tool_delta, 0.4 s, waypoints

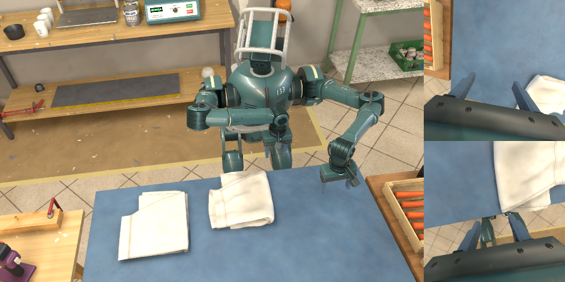R 193 1104 988, 0 100 -1, -99 0 -12, 59. L 377 1059 772, 8 100 1, -99 8 -12, 81. Base. Camera 1289, -4 72 70, 100 6 0

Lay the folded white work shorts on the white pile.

R502487524476500500503 L478549539474500500497 B500500500
